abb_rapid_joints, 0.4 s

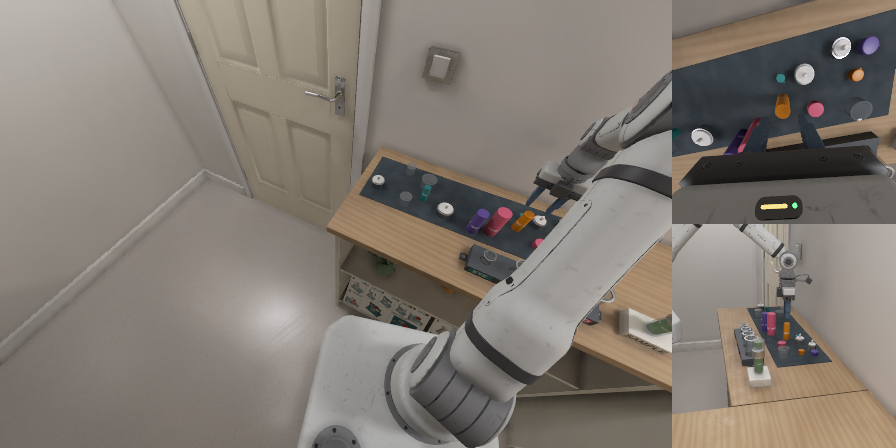R joints 29 38 92 0 50 -6, 569 -283 982, 0 0 -100, -39 -92 0, 41. Torso joints 549. Base. Camera -6 166 1569, 55 12 -83, 22 -98 0
MoveAbsJ [29.0,37.6,92.2,-0.1,50.4,-5.9], vmax, fine, tool0;
g_MoveTo 41.2;
Set_torso [549.0];
Set_base [0.0,0.0,0.0];

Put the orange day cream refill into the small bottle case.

MoveAbsJ [28.8,38.7,92.4,0.2,48.7,-6.4], vmax, fine, tool0;
